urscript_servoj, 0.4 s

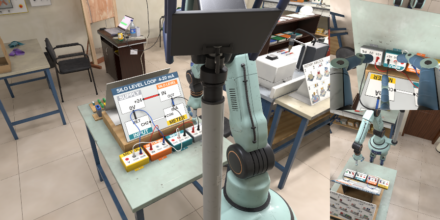R joints 12 12 116 -6 43 -77, 401 -112 212, 2 -10 -99, 36 93 -9, 59, tips 0 -38 140, 33 19 140, -33 19 140. Torso joints 290. Base. Camera -372 534 907, 73 -42 -54, -52 -86 -2
servoj([0.2116, 0.2071, 2.0309, -0.1079, 0.7490, -1.3374])
rq_move(148)
set_thumb([0.000, -0.038, 0.140])
set_index([0.033, 0.019, 0.140])
set_middle([-0.033, 0.019, 0.140])
set_torso([0.290])
set_base([0.000, 0.000, 0.0000])

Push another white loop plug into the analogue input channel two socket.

servoj([0.1047, 0.1587, 2.0828, -0.4522, 0.8149, -1.1646])
rq_move(147)
set_thumb([0.000, -0.039, 0.140])
